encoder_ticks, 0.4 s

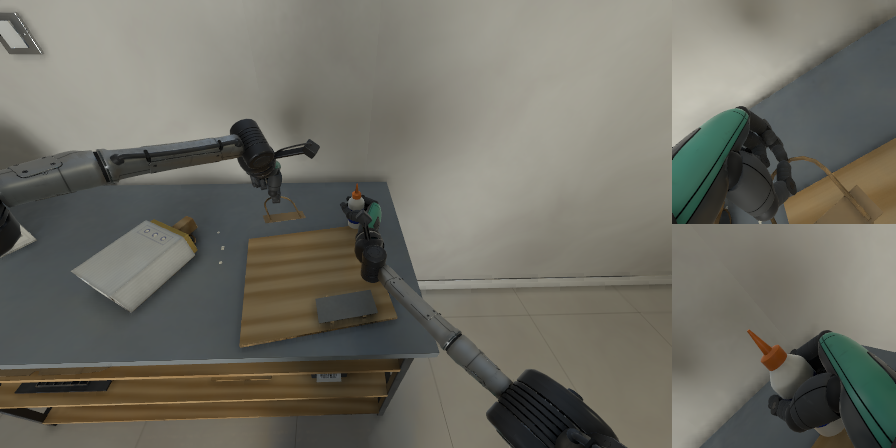R joints 37 10 -41 70 118 32 -14, 708 -35 95, 77 61 -18, 64 -76 14, 5, tips 16 32 124, 22 55 124, 4 49 123, -12 49 121, -27 61 108. L joints 101 32 -102 78 59 -62 68, 668 147 139, 0 1 -100, -98 -19 0, 0, tips 18 -40 106, 19 -54 108, 7 -44 65, -10 -41 58, -21 -41 52. Torso joints 221. Base. Head 0 34. Camera 154 1 527, 74 0 -68, 0 -100 0
2473,2157,1579,2848,3392,2410,1891,5,16,32,124,22,55,124,4,49,123,-12,49,121,-27,61,108,3195,2412,887,2939,2722,1341,2824,0,18,-40,106,19,-54,108,7,-44,65,-10,-41,58,-21,-41,52,221,0,0,2048,2047,2434

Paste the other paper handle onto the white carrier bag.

2472,2151,1580,2833,3371,2408,1915,0,18,47,119,21,46,122,4,50,123,-12,47,120,-27,59,108,3194,2411,887,2937,2723,1339,2822,0,18,-43,104,19,-51,106,7,-45,65,-10,-41,58,-21,-41,52,221,0,0,2048,2046,2435
